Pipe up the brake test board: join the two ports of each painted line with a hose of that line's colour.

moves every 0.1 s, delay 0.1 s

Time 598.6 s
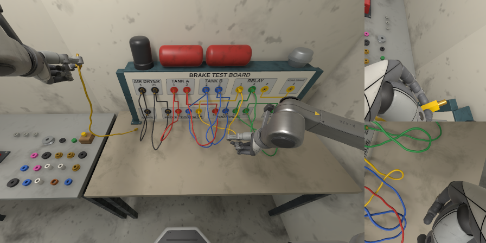C548 R549619329430556544562578499009t517533622i518569624m507547580r489544571e644570272 L418546357548534581580446475001t518462622i519438623m507452568r489453560e355503252 E499547

L501447496508516489500
L500450497507516488500
L499454498506515488500
L499462499505510492500
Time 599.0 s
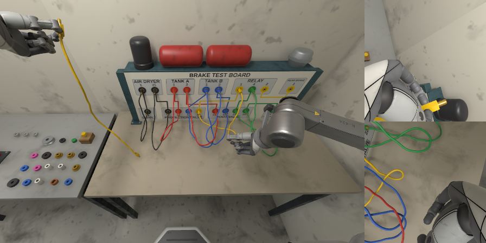C548 R549619329430556544562578499009t517533622i518569624m507547580r489544571e644570272 L419524355569518571563438454001t518462622i519438623m507452568r489453560e350513240 E499547

L500471499503505496500
L502483499
hold
hold
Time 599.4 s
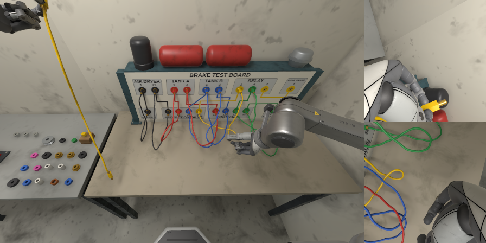C548 R549619329430556544562578499009t517533622i518569624m507547580r489544571e644570272 L419511354576510564554436446001t518462622i519438623m507452568r489453560e350514239 E499547

hold
hold
hold
hold
